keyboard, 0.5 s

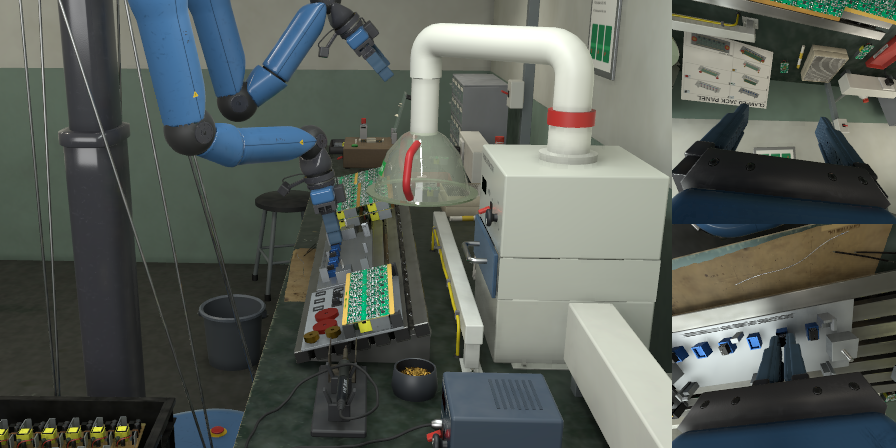R -1 530 1720, 25 97 -1, 5 0 100, 9. L 120 179 1979, 65 75 14, -2 -16 99, 94. Base. Camera 608, 0 28 96, 100 0 0

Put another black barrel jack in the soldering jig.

R> a2 f1 s1 x3
